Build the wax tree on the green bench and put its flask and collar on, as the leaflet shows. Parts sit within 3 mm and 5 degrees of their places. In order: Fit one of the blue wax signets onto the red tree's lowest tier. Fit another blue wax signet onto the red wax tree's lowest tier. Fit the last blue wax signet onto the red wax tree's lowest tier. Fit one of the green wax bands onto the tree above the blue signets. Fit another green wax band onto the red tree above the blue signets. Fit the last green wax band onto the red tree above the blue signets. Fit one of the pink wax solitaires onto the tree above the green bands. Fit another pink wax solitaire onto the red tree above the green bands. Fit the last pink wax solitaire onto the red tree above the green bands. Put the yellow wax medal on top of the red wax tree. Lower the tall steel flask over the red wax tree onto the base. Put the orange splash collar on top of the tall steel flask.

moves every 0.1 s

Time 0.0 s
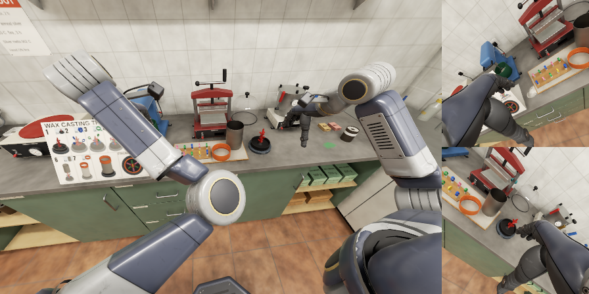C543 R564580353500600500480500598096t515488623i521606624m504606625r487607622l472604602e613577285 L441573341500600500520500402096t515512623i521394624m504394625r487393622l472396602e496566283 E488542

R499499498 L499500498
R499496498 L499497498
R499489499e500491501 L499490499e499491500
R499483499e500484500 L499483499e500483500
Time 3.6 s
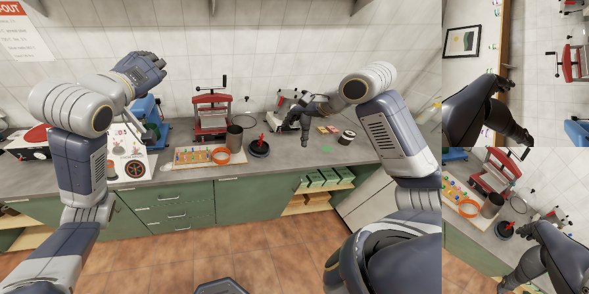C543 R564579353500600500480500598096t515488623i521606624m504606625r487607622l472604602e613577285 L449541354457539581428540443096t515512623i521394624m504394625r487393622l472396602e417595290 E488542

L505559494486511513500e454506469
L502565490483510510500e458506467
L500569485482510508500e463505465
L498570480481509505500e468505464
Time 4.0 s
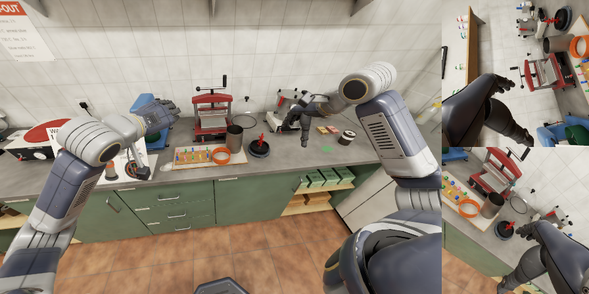C543 R564579353500600500480500598096t515488623i521606624m504606625r487607622l472604602e613577285 L450571349462554576415514448096t515512623i521394624m504394625r487393622l472396602e398597275 E488542

L496568475479508502500e472503464
L496565470479507500500e476502464
L498561467480506498500e481503465
L499555464480505496500e484503467
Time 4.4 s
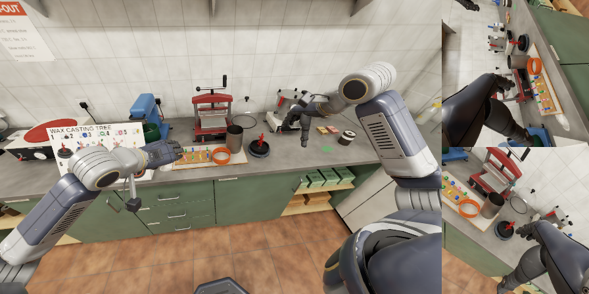C543 R564579353500600500480500598096t515488623i521606624m504606625r487607622l472604602e613577285 L449601335470575559411500455096t515512623i521394624m504394625r487393622l472396602e388599259 E488542

L500548463481504494500e487502469
L501542463482503494500e490501471
L502535465484502493500e493501474
L503529467486502493500e495502476
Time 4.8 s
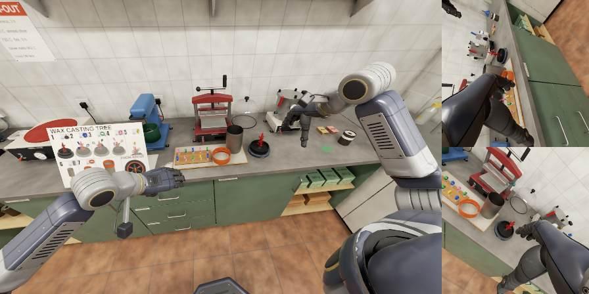C542 R564580353500600500480500598096t515488623i521606624m504606625r487607622l472604602e613577285 L451619319481590539409498460096t515512623i521394624m504394625r487393622l472396602e383600245 E488542

L504523471488501494500e496501481
L505517475489501494500e497500485
L504513479491501495500e498500488
L503509484494500496500e499501490
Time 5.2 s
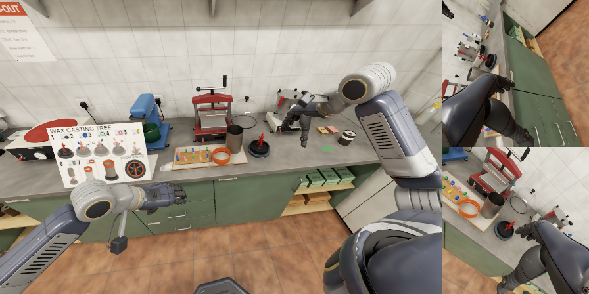C542 R564580353500600500480500598096t515488623i521606624m504606625r487607622l472604602e613577285 L453627308489596525408499461096t515512623i521394624m504394625r487393622l472396602e382601237 E488542

L503506488496500497500e499500493
L501503494e500500498
L500501497499500500500
hold
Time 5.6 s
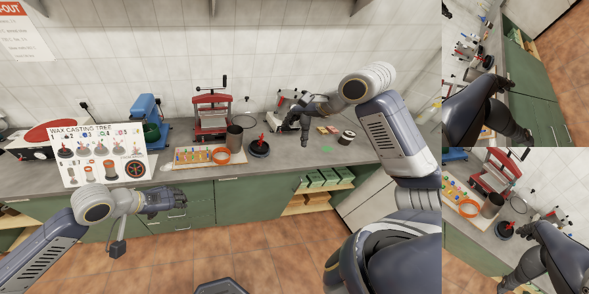C542 R564579353500600500480500598096t515488623i521606624m504606625r487607622l472604602e613577285 L454628306490597522408500461096t515512623i521394624m504394625r487393622l472396602e381601235 E488542

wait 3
L499499499
hold
hold
L500499498
Rm500497500
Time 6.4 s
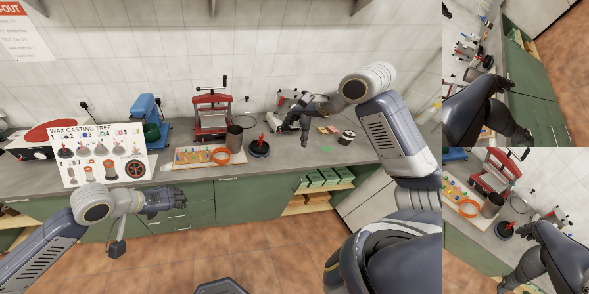C542 R564579353500600500480500598096t515488623i521606624m504606625r487607622l472604602e613577285 L453628306490597522408500461096t515512623i521394624m504394625r487393622l472396602e381601235 E488542

Ri498500500m500480498r500487501l500497502
Ri496500500m501453483r500460494l502476507
Ri495500500m502444459r502439468l506444494
Rm502461454r503449451l507439465
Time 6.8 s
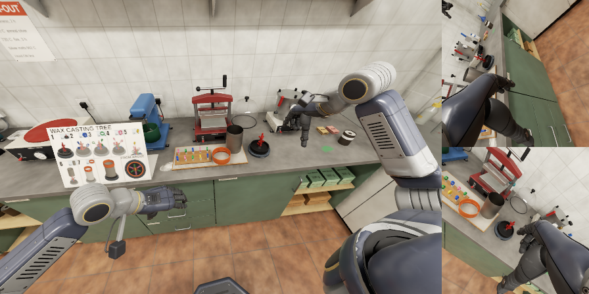C542 R564579353500600500480500598075t515488623i517605624m505550597r488552603l476561605e613577285 L453628306490597522408500461096t515512623i521394624m504394625r487393622l472396602e381601235 E488542

Ri498500500m501485467r502475457l504462454
Rr501495478l501491465
Rl500500488
Rr500500495l501501495
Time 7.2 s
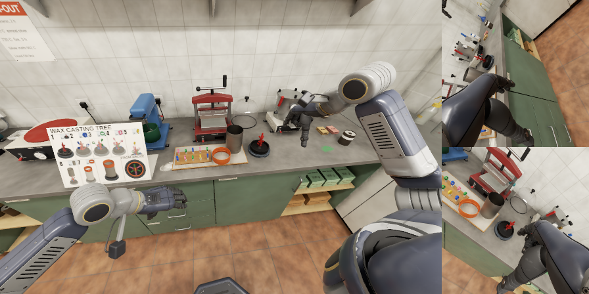C542 R564579353500600500480500598072t515488623i516605624m506544575r490539570l478538562e613577285 L453628306490597522408500461096t515512623i521394624m504394625r487393622l472396602e381601235 E488542

Rr500501495 Lm500503500
Rr500500498 Li498500500m500520498r500513502l500503502
Rr500501499 Li496500500m500547483r500546492l502524507
Rr500500499 Li495500500m502556459r502561468l506556494
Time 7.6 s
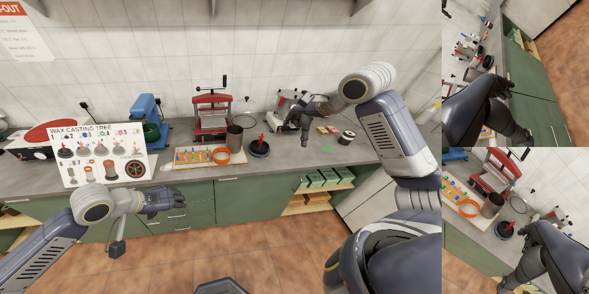C542 R564579353500600500480500598072t515488623i516605624m506544574r490540567l479539560e613577285 L453628306490597522408500461085t515512623i518395624m504430616r487426620l473411608e381601235 E488542

Lm502539454r503549450l507561465
Li498500500m502515467r502521455l504538454
Ll501509465
Lr500500491l500500488
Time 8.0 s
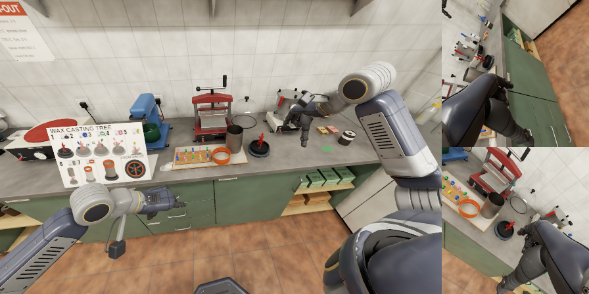C542 R564579353500600500480500598072t515488623i516605624m506544574r490540566l479539560e613577285 L453628306490597522408500461072t515512623i515395624m506456575r490460568l478462563e381601235 E488542

Rt500502500i500499500 Lt500499500i500502500r500500497l501499495
R501500498501497500500t500510501i500491501 L494498500t500490501i500510501
R503500498502492499500t500513501i500488501 L487496501t500487501i500512501
R505501496502487498500t500515501i500484501 L478494502t500485501i500515501
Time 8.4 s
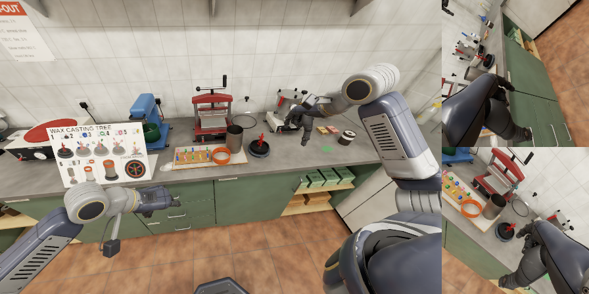C542 R565580353501600502471499596056t515499624i516595625m506544574r490540566l479539560e614578284 L450627306491597522408500461055t515501624i516406625m506456574r490460566l479461560e381600233 E488542

R507502495503482498500t500513500i500486500 L471493503t500487500i500514500
R509503495504476497500t500513500i500487500 L468492504t500487500i500513500
R511504494504472497500t500514500i500487500 L469492504t500487500i500512500
R512504493504471496500t500513500i500487500 L475493503t500488500i500512500
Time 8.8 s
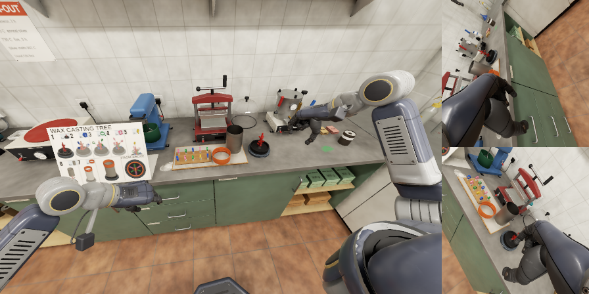C542 R570581351504600508438496578031t515515624i516577625m506544574r490540566l479539560e614584281 L436624309491597522408500461031t515486624i516423625m506456574r490460566l479461560e379598227 E488542

R512504493505470496500t500510500i500488500e501505494 L482495502t500490500i500512500
R512504494505470496500t500509500i500489500 L489497501t500491500i500511500
R512504494505470496500t500509500i499496500 Lt500491500i500504500
R512503494504471497500t500503500i499496500e500498502 Lt500492500i500504500
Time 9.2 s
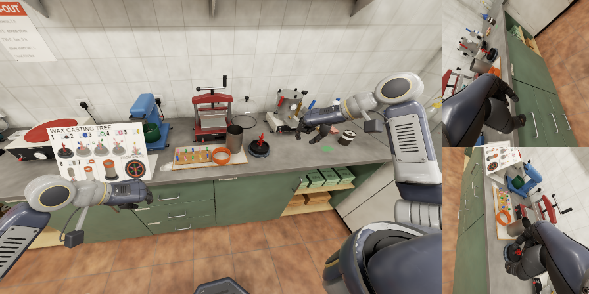C542 R575583349504598517409496542014t515527625i515567625m506544574r490540566l479539560e614586279 L432623309491597522408500461014t515474625i516433625m506456574r490460566l479461560e379597226 E488542

R511503494504472497500t500504500e504489499 Lt500496499i500506499m500500499r500500499l500500499
R510503494504475497500t500504499i500494499l500500499e507483495 L500499499t500501500i499500500m499500500r500499500
R509502495504479497500t500501500i500499500e508480494 Lt500495499i500505499m500500499
R507502496503484497500t500505499i501495499e507482494 Lt501484496i502514496m500500498r500499498l500499498
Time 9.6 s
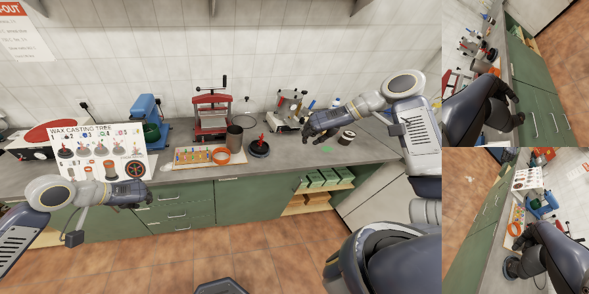C542 R579585348501597523400499508009t515529624i515563625m506544574r490540566l479539559e616580277 L432623309490597522408500461008t515470624i516438625m506456574r490459566l478461559e379597226 E488542

R504501497502489498500t500499500i500501500e503489499 Lt500501500i500499500m500500501r501500500l501500500
R502500498501493499500t499500500l500500501e500496502 Lt500504501i499495501m500500501r500501500
Ll500500501
hold
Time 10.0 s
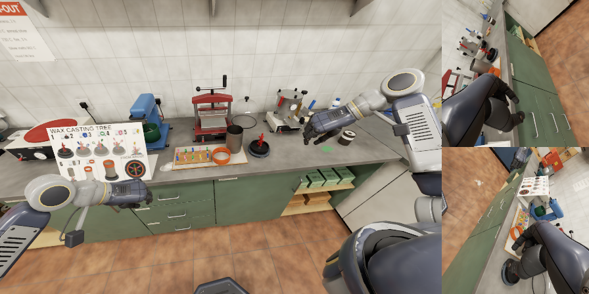C542 R580585347500597525400500499009t515530624i516563625m506544574r490540566l478539560e617577277 L432623309490597522408500461009t515470624i515437625m506456574r490460566l478461559e379597226 E488542

hold
Rt501500500
hold
R500499498
R500499497
hold
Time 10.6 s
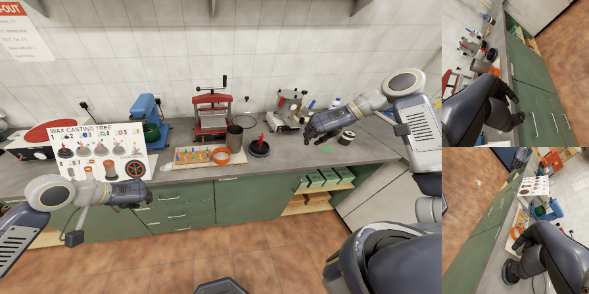C542 R580585347500597524400500499009t515530624i516563625m506544574r490540566l478539560e617577277 L432623309490597522408500461009t515471624i515437625m506456574r490460566l478461559e379597226 E488542

hold
R499499499
B503499500
B510496498
B519492497
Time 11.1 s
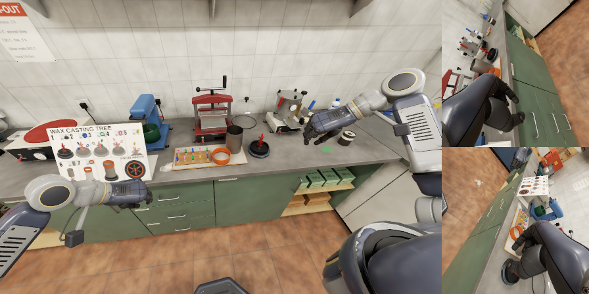C542 R580584347500597525400500499009t515530624i516563625m506544574r490540566l478539560e618577278 L432622310490597523408500461009t515471624i515437625m506456574r490460566l478461559e379597227 E488542

B528489496
B536486494
B542484493
B547482492
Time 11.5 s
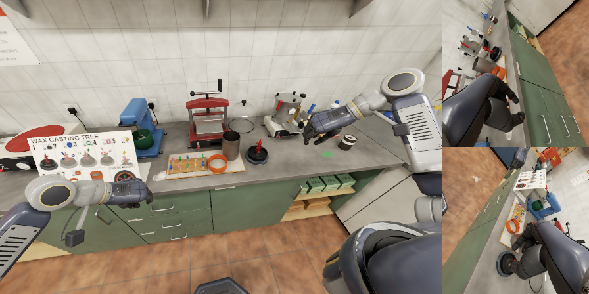C542 R580585347500597525400500499009t515530624i516563625m506544574r490540566l478539560e617577277 L432623310490597522408500461009t515471624i515437625m506456574r490460566l478461559e379597227 E488542

B551480492
B554478491
B555478491
B554479491
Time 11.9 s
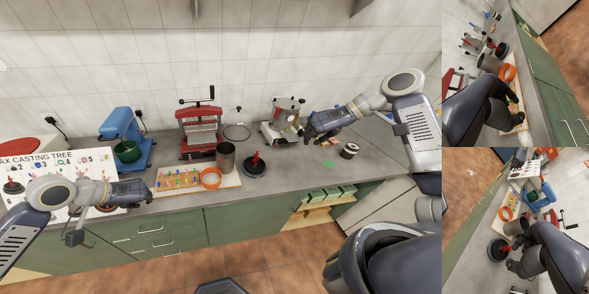C542 R580585347500597524400500499009t515530624i516563625m506544574r490540566l478539560e617577277 L432623309490597522408500461009t515471624i515437625m506456574r490460566l478461559e379597226 E488542

B552480492
B548481493
B543483493
B537486494
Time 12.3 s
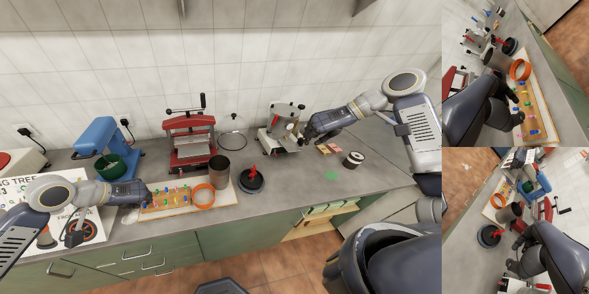C543 R580585347500597524400500499009t515530624i516563625m506544575r490540566l478539560e617577276 L432623309490597522408500461009t515471624i515437625m506456574r490460566l478461559e379597225 E488542

B530488495
B522491496
B513495498
hold
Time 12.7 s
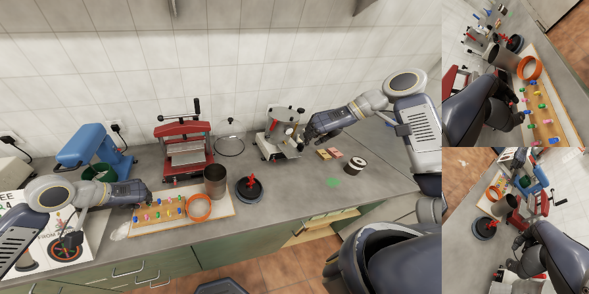C543 R580585346500597524400500499009t515530624i516563625m506544574r490540566l478539560e617577275 L432623308490597522408499461009t515471624i515437625m506456574r490460566l478461559e379597224 E488542

hold
hold
hold
hold
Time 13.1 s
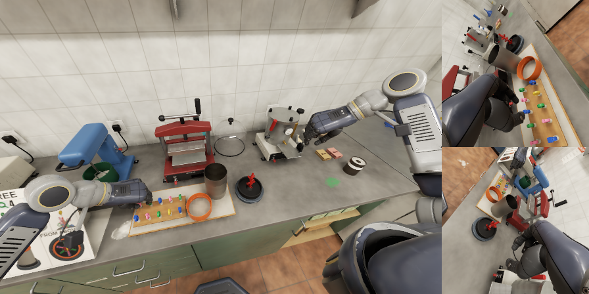C542 R580585347500597525400500499009t515530624i516563625m506544574r490540566l478539560e618577278 L432622309490597522408500461009t515471624i515437625m506456574r490460566l478461559e379597227 E488542

hold
hold
hold
hold
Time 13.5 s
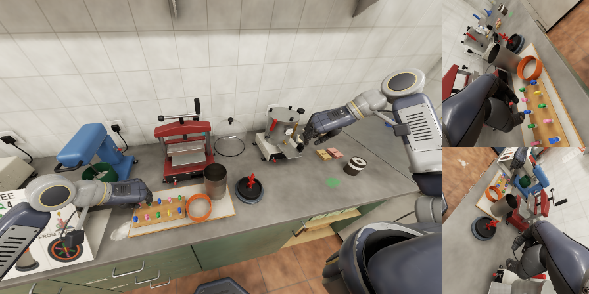C543 R580585347500597524400500499009t515530624i516563625m506544574r490540566l478539560e617577276 L432623309490597522408500461009t515471624i515437625m506456574r490460566l478461559e379597226 E488542

hold
E503502
E517516
E537534
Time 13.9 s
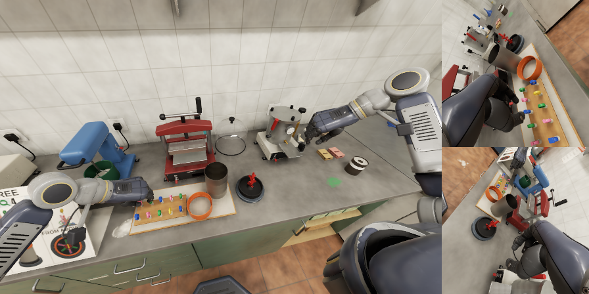C543 R582584346501597524400500501009t515530624i516563625m506544574r490540566l478539560e618577275 L434622311491597522407500463009t515471624i515437625m506456574r490460566l478461559e379597228 E489543

E548544
E540536
hold
hold
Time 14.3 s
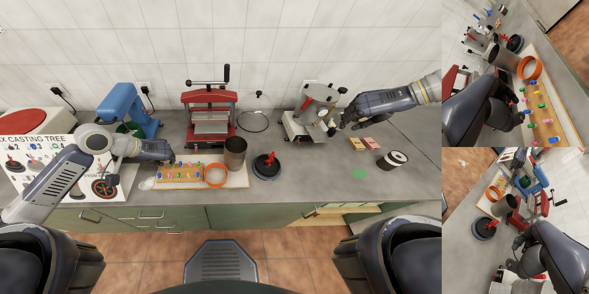C552 R601581332505597524402500518009t515530624i516563625m506544574r490540566l478539560e625573256 L449619323495597524402500479009t515471624i515437625m506456574r490460566l478461559e381593251 E499552

hold
hold
hold
hold
L493504500501501500500
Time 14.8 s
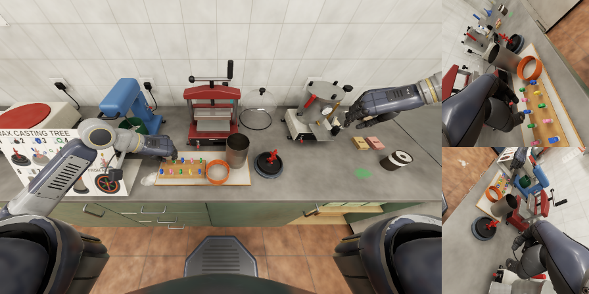C553 R602581331505597524402500519009t515530624i516563625m506544574r490540566l478539560e625573254 L450619323495597524402500481009t515471624i515437625m506456574r490460566l478461559e381593252 E500553

L486510501502501499500
L478516502502502498500
L473520503503503499500
L472522503504503499500
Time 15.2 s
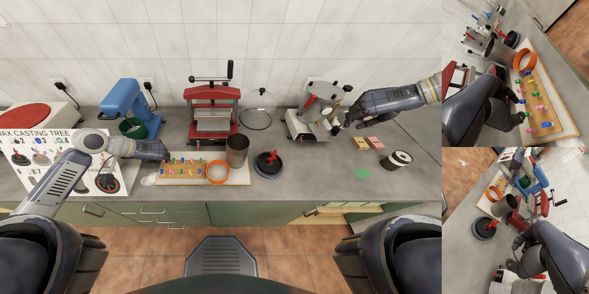C553 R602581331505597524402500519009t515530624i516563625m506544574r490540566l478539560e625573254 L440626325498596528401502484009t515471624i515437625m506456574r490460566l478461559e383598245 E500553

L475522503503502499500
L482523502502502499500e505508489
L489524501e505507492
L494522500e506508495
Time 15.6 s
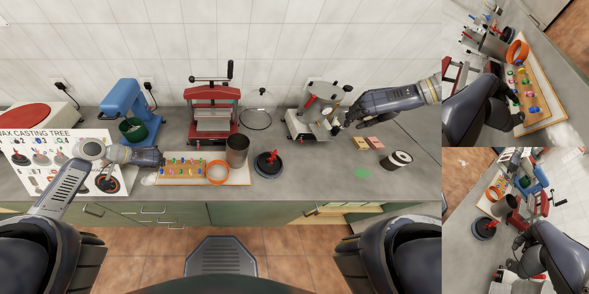C553 R602581331505597524402500519009t515530624i516563625m506544574r490540566l478539560e625573254 L433637326500595530401504487009t515471624i515437625m506456574r490460566l478461559e386602239 E500553

L498517499e505507497
L500508499e502503498
L500502499
hold
hold
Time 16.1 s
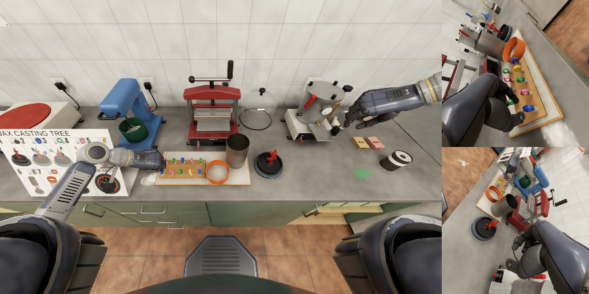C553 R602581331505597524402500519009t515530624i516563625m506544574r490540566l478539560e625573254 L433641326500595530401504487009t515471624i515437625m506456574r490460566l478461559e387604238 E500553

L499504499501500500500
L499509499
L500513499
L500514499
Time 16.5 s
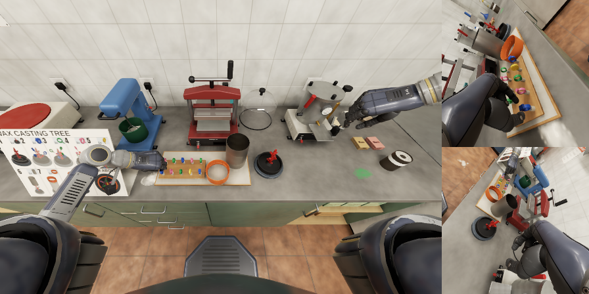C553 R602581331505597524402500519009t515530624i516563625m506544574r490540566l478539560e625573254 L433644326500595531401504487009t515471624i515437625m506456574r490460566l478461559e389606237 E500553

L500513499
L500511499
hold
L499501499
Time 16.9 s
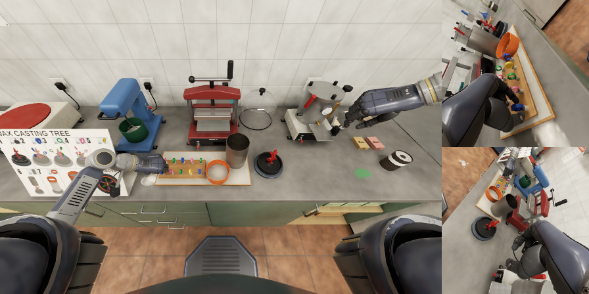C553 R602581331505597524402500519009t515530624i516563625m506544574r490540566l478539560e625573254 L433649326500595531401504487009t515471624i515437625m506456574r490460566l478461559e390608236 E500553

hold
hold
Lt500496500i500502500
Li500503500
Lt499496500i500503500
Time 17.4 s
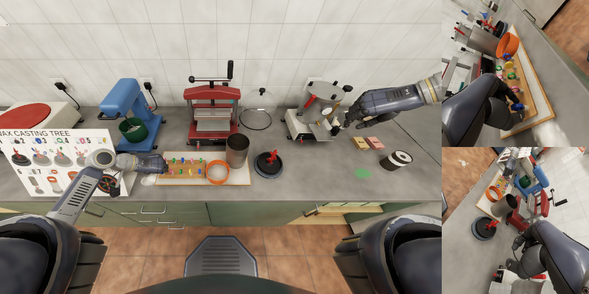C553 R602581331505597524402500519009t515530624i516563625m506544574r490540566l478539560e625573254 L433649326500595531401504487005t515467624i515439625m506456574r490460566l478461559e390608236 E500553

Lt499496500i500504500
Lt500496500
Lt500496500i500504500
Lt500496500i500504500
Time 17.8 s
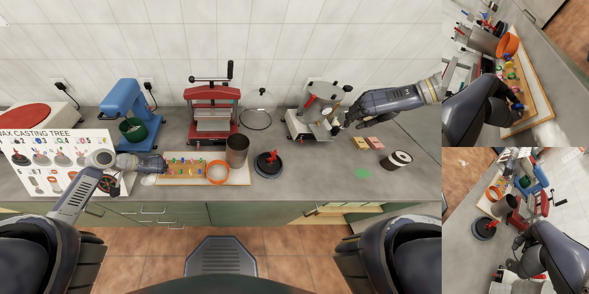C553 R602581331505597524402500519009t515530624i516563625m506544574r490540566l478539560e625573254 L433649326500595531401504487000t515463624i516443625m506456574r490460566l478461559e390608236 E500553

Lt500496500i500504500
Lt500496500i500504500
Lt500496500i500504500
Lt500498499i500502499
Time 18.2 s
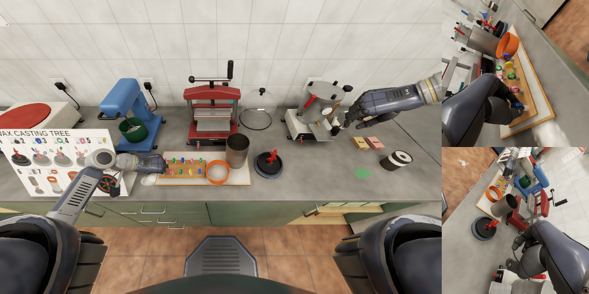C553 R602581331505597524402500519009t515530624i516563625m506544574r490540566l478539560e625573254 L433649326500595531401504487000t515460625i516446626m506456574r490460566l478461559e390608236 E500553

Lt501495498i501505498m500500498r500499498l501500498
Lm500500497r500500497
L500496499t501494498i501506498m500500497l501500497
L500493499m500500497r500500497
